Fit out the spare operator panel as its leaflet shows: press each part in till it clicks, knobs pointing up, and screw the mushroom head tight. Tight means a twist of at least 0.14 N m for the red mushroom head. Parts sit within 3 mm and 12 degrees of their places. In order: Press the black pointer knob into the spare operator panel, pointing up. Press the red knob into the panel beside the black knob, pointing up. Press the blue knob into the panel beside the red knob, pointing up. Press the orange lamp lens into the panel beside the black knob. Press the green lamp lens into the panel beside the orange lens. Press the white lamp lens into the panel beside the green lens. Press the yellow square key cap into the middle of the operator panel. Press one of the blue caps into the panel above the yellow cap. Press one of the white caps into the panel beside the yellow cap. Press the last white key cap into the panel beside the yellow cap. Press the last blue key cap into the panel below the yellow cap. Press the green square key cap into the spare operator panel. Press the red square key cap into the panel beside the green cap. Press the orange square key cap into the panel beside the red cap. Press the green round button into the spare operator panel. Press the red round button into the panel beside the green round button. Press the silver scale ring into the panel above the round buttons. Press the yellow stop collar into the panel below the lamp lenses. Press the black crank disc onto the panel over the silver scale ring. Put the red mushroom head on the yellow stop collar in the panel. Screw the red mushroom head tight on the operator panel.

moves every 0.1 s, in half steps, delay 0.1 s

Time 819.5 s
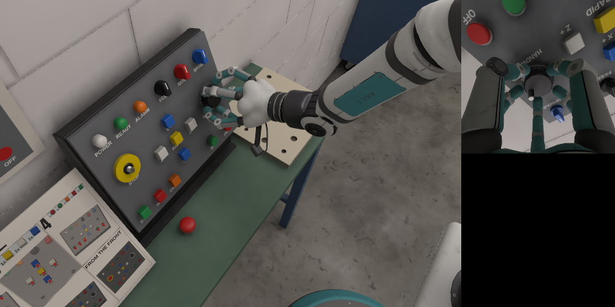C556 R498656392420537547469407520052t500466646i532489647m520527646r480527646l468489647e578545320

R518490486t500502500i497501500m498498500r502498500l502501500
R537480473501498498500t500503499i495502498m496495498r503497499l505502498
R551470458499494489500t500500501i499501500m499499500r500500501l501501500
R554468447497488481500t500501500i498501500m499498500r501500500l501501500
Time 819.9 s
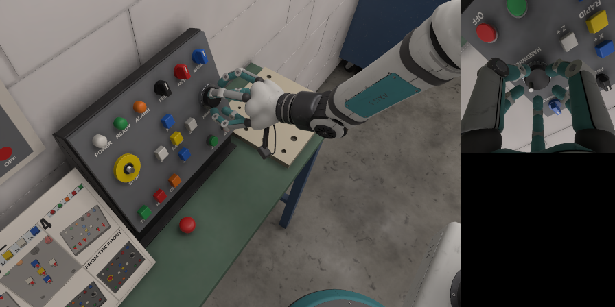C556 R503654388420539546467408520047t500468646i529490646m518525646r481525646l471490646e581543318

R542470437497482474500t500506498i492503497m495493497r505493497l508503497
R526478430496480470500t500501500i500500501m500501500r501500500l500500501
R505490429498478468500i502499501m501502501r499501501
R492500431498476470500l496498502
